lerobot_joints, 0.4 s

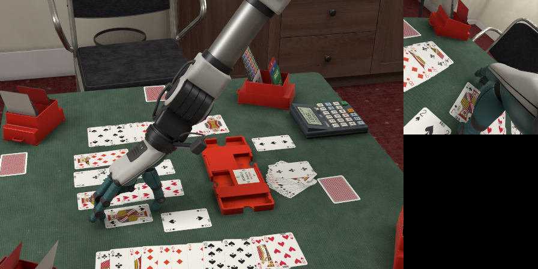R joints -9 64 -1 77 -71 -1 70, 1045 40 13, 3 0 -100, 98 18 3, 96, tips 14 5 122, 23 126 113, 4 105 125, -10 40 66. Camera 1093 1008 735, -16 -85 -50, -98 19 0
{"j1.pos": -9.5, "j2.pos": 64.3, "j3.pos": -0.7, "j4.pos": 77.1, "j5.pos": -70.6, "j6.pos": -1.1, "j7.pos": 70.2, "grip.pos": 100, "thumb_x.pos": 14.2, "thumb_y.pos": 5.3, "thumb_z.pos": 121.6, "index_x.pos": 23.2, "index_y.pos": 126.4, "index_z.pos": 113.4, "middle_x.pos": 4.1, "middle_y.pos": 105.4, "middle_z.pos": 125.3, "ring_x.pos": -10.2, "ring_y.pos": 40.3, "ring_z.pos": 66.3}

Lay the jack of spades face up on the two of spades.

{"j1.pos": -10.7, "j2.pos": 65.5, "j3.pos": -2.8, "j4.pos": 76.4, "j5.pos": -70.1, "j6.pos": -2.3, "j7.pos": 71.1, "grip.pos": 99, "thumb_x.pos": 14.3, "thumb_y.pos": 4.9, "thumb_z.pos": 121.6, "index_x.pos": 23.2, "index_y.pos": 126.4, "index_z.pos": 113.4, "middle_x.pos": 4.2, "middle_y.pos": 104.8, "middle_z.pos": 125.1, "ring_x.pos": -10.2, "ring_y.pos": 40.3, "ring_z.pos": 66.6}
